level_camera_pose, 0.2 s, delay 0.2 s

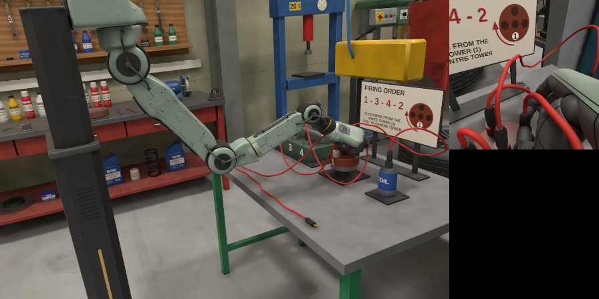R 447 456 1207, 28 83 49, 89 -3 -46, 3, tips 21 39 129, 24 70 132, 8 53 79, -14 50 70. Base. Camera 575, -3 32 95, 100 8 0
R612614552528583549589497454003t500500500i500500500m500500500r500500500 B500500500

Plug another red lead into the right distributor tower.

R612615552528583548589497454018t502491500i499512498m500499510r500498509
